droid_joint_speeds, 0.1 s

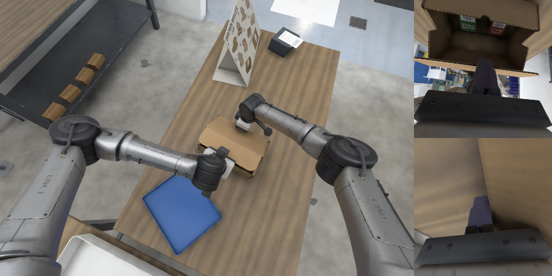R joints 60 19 -90 59 70 -67 -18, 589 -138 860, 0 0 -100, -88 47 0, 0. L joints 64 19 -102 119 25 -78 80, 403 -39 1002, 50 -27 -82, 48 88 0, 0. Torso joints 493. Base. Head 3 68. Camera 217 4 1617, 38 2 -93, 6 -100 0

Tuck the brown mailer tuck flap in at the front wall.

[-0.01, 0.00, 0.00, -0.01, 0.00, 0.00, 0.00, 1.00, -0.15, -0.05, -0.10, -0.28, -0.17, 0.21, 0.00, 1.00, 0.003, 0.000, 0.000, 0.00, 0.00, 0.00]
